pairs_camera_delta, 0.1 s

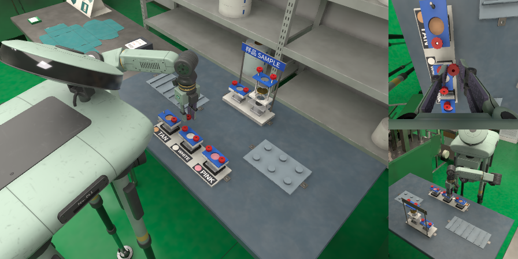R -25 -56 1106, 1 68 73, 79 -45 41, 23. Base. Camera 899, 0 -68 -73

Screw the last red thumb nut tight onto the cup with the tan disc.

position x=-45 y=-23 z=+21 rotation rx=+0.0 ry=-12.0 rz=-12.1 grip=-8
